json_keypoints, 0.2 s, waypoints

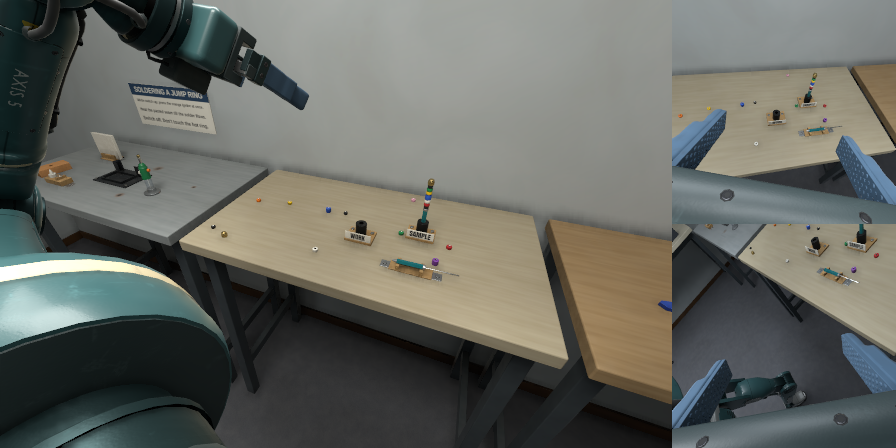R 412 -83 329, 3 78 -62, 93 -25 -28, 110. L 352 389 420, 84 6 -55, 0 -99 -10, 110. Base. Head 40 35. Camera 97 56 489, 63 53 -57, 64 -77 0
{"right": {"points": [408.8, -177.1, 403.7, 352.1, -66.6, 347.2, 472.6, -99.5, 311.3]}, "left": {"points": [252.1, 382.0, 485.3, 352.6, 324.5, 413.2, 352.3, 453.8, 426.7]}, "base": [0.0, 0.0, 0.000], "head": [0.698, 0.603]}

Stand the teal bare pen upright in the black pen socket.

{"right": {"points": [409.1, -176.4, 403.7, 352.3, -65.9, 347.2, 472.8, -98.8, 311.2]}, "left": {"points": [252.4, 382.9, 484.9, 352.9, 325.3, 412.8, 352.6, 454.6, 426.1]}, "base": [17.0, 23.8, 0.026]}
